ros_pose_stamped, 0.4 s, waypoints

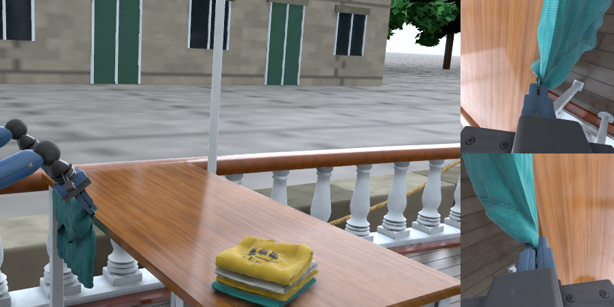R 475 -219 80, 59 0 -81, 81 -1 59, 6. L 480 213 80, 59 -1 -81, -81 1 -59, 2. Base. Camera -79 -1856 612, 53 82 -20, 85 -53 6
right_pose: {position: {x: 0.4745, y: -0.2192, z: 0.0803}, orientation: {x: 0.676, y: 0.670, z: 0.218, w: 0.218}}
right_gripper: {position: 0.0065}
left_pose: {position: {x: 0.4797, y: 0.2135, z: 0.0795}, orientation: {x: -0.668, y: 0.677, z: -0.221, w: 0.215}}
left_gripper: {position: 0.0022}
base: {forward: 0.0000, left: 0.0000, turn_left: 0.000}

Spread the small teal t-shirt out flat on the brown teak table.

right_pose: {position: {x: 0.4741, y: -0.2196, z: 0.0797}, orientation: {x: 0.676, y: 0.670, z: 0.216, w: 0.219}}
right_gripper: {position: 0.0073}
left_pose: {position: {x: 0.4796, y: 0.2139, z: 0.0790}, orientation: {x: -0.669, y: 0.677, z: -0.220, w: 0.216}}
left_gripper: {position: 0.0000}
base: {forward: 0.0026, left: 0.0000, turn_left: 0.000}
